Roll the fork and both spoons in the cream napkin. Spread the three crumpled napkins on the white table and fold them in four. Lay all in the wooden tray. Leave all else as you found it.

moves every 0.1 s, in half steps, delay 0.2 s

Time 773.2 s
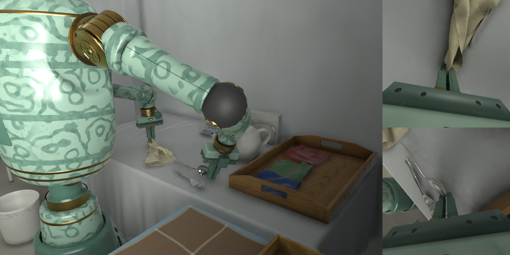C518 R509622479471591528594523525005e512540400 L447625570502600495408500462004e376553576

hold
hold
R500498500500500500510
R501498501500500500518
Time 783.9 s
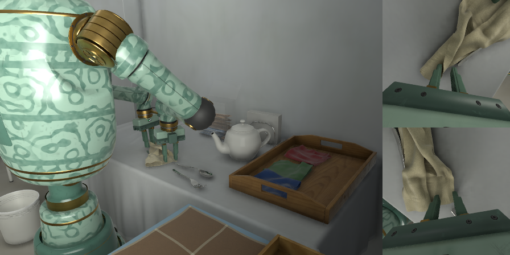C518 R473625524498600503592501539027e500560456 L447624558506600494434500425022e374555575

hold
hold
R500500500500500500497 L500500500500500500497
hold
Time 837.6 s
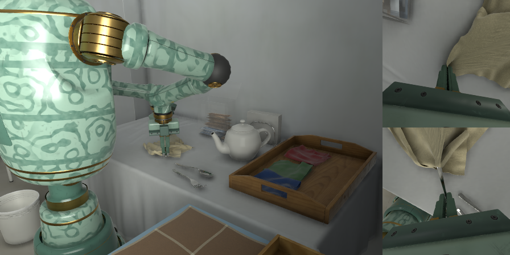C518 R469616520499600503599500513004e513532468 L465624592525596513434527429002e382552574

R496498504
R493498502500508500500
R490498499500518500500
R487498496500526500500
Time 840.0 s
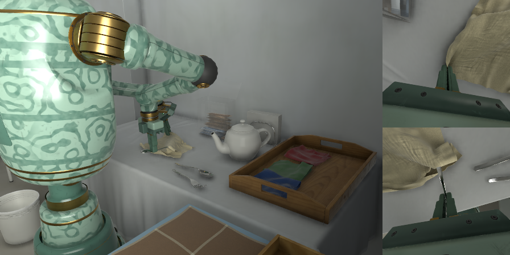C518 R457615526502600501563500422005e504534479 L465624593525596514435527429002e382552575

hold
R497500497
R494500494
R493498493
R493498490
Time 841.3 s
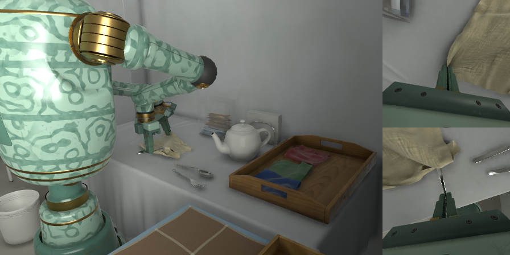C518 R454615523502600501561500421005e504534479 L465624593525596514435527429002e382552575

R500500497
R498500496
R497498494
R497498492
R497498492
R496500490
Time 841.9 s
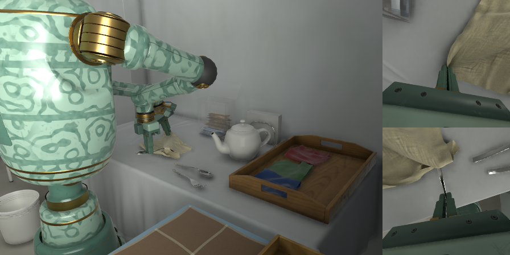C518 R453615522502600502561500421005e504535479 L465624593525596514435527429002e382552575

R496500490
R498500490
R498498493
R497498494
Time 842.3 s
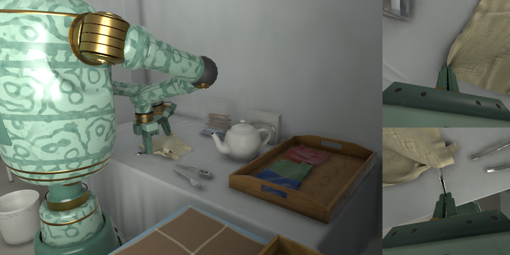C518 R453615521502600502561500421005e504535478 L465624593525596514435527429002e382552575

hold
hold
R500500500
hold
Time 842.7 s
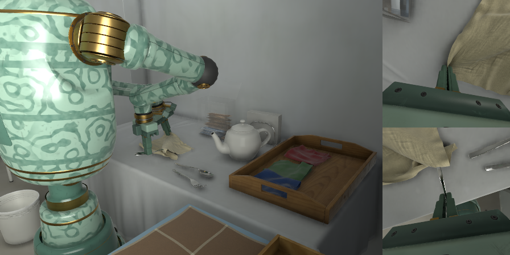C518 R453615520502600501561500421005e505535478 L465624593525596514435527429002e382552575

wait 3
R500498497
hold
R504500496
R506500494
R505498491
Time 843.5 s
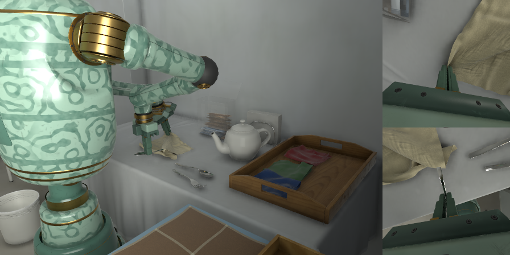C518 R453615519502600501561500421005e505535478 L465624593525596514435527429002e382552575

R505498491
R507498490
R507500490
R507500490
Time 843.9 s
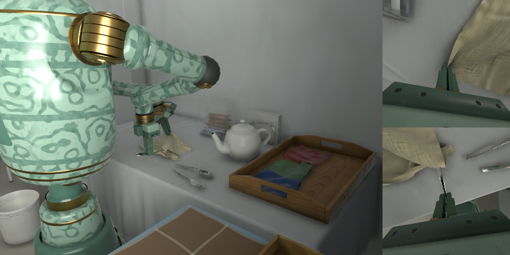C518 R454615518502600502561500421005e506534477 L465624593525596514435527429002e382552575

R507498490
R507498490
R505498491
R504498493
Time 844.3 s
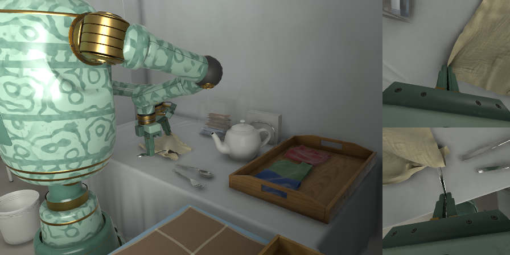C518 R456615516502600502561500421005e508534475 L465624593525596514435527429002e382552574

R504500493
R503500494
R501500496
R501498499
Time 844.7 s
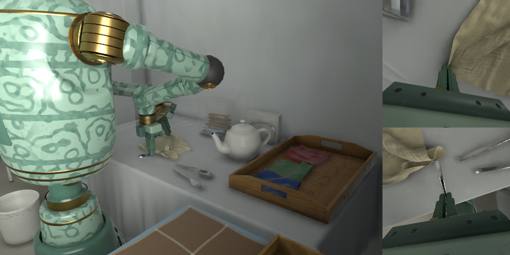C518 R457615514502600501561500421005e509534473 L465624593525596514435527429002e382552575

hold
hold
hold
hold
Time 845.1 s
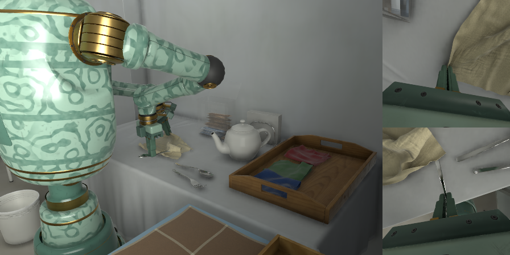C518 R457615514502600501561500421005e509534473 L465624593525596514435527429002e382552575

hold
R500500497500498500500
R501498496500494500500
R504498493500486500500
R505496491500480500500
R507496490500476500500e510490493
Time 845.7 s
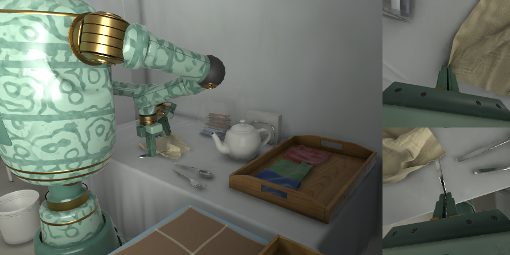C518 R457615514502600502564500423005e509534473 L465624593525596514435527429002e382552575

R510496487500472500500e511488491
R511496486500468500500
R512496484500466500500
R512496484500464500500
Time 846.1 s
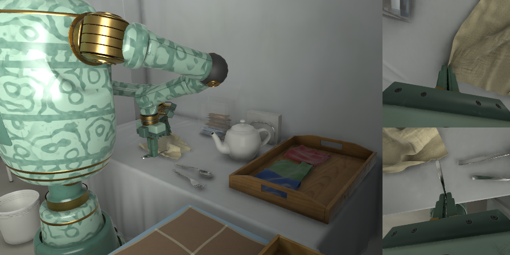C518 R459614511502600502577500437005e511532471 L465624593525596514435527429002e382552575

R511496483500464500500
R511496483500464500500
R512496484500462500500
R511496483500464500500
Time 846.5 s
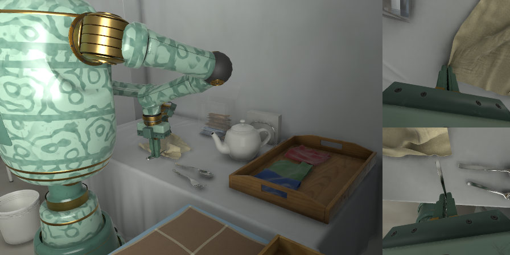C518 R462614508501600502591500459005e514531468 L465624593525596514435527429002e382552575

R510498484500468500500
R508498486500468500500
R508500486500470500500
R508500486500468500500
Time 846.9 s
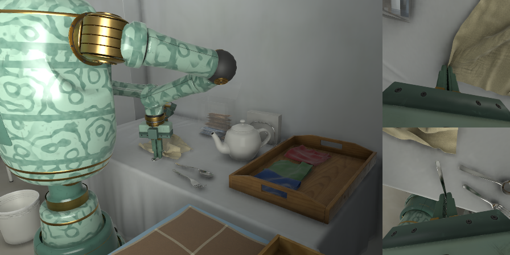C518 R464613504500600503599501484005e516529464 L465624593525596514435527429002e382552575

R508500483501466499500
R508502483500466500500
R508502483500466500500
R508502483500464500500
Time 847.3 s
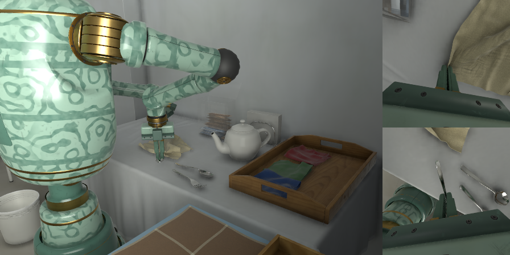C518 R466613501500600503600500509005e518528461 L465624593525596514435527429002e382552575

R508502480500464500500
R507502481499464499500
R507504481500466500500
R507504484500468500500
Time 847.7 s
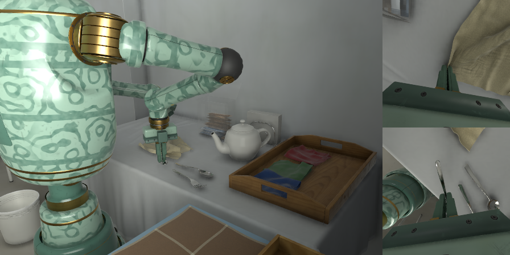C518 R467614497499600502594501535005e519528457 L465624593525596514435527429002e382552575

R507504484500470500500
R507504484500472500500
R505504486500474500500
R503504489500478500500
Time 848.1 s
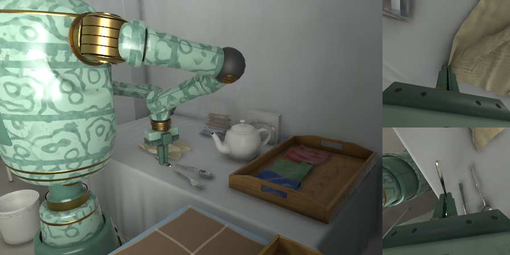C518 R469615494498600502583500556005e521527455 L465624593525596514435527429002e382552575

R503504491500482500500
R501506493500488500500
R503506494500492500500
R501506496
